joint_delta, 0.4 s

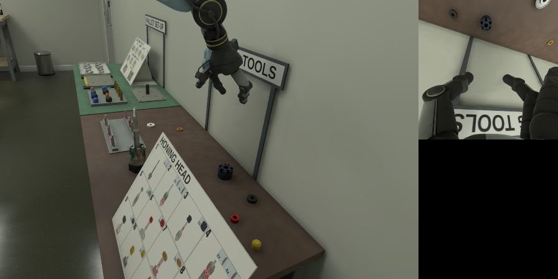R joints 32 29 -10 83 24 42 -124, 754 -493 327, 48 -15 -86, 34 94 2, 64, tips 0 -45 176, 30 123 159, 0 43 178, -30 125 157. Torso joints 436. Camera 15 -759 580, 80 36 -48, 45 -89 9

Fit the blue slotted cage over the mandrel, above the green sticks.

R492524486527546462448501t500500500i500502498m500500500 T501
